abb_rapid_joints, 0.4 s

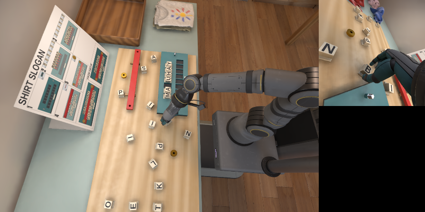R joints 19 1 5 123 47 45 -91, 431 3 43, 0 0 -100, 71 70 0, 20, tips 13 17 105, 13 62 105, 6 37 62. Torso joints 358. Base. Camera 500 223 739, -4 -38 -93, -100 -7 7
MoveAbsJ [19.4,1.3,4.5,123.5,47.1,45.0,-90.8], vmax, fine, tool0;
g_MoveTo 20.0;
Set_thumb [12.9,16.6,104.7];
Set_index [12.6,61.8,105.4];
Set_middle [5.7,36.6,62.0];
Set_torso [358.0];
Set_base [0.0,0.0,0.0];

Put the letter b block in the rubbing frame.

MoveAbsJ [19.3,2.0,4.6,124.2,48.1,43.9,-92.2], vmax, fine, tool0;
g_MoveTo 7.5;
Set_thumb [13.0,25.2,104.7];
Set_index [12.7,52.5,105.4];
Set_middle [5.7,36.6,61.6];
Set_base [0.0,0.1,0.0];
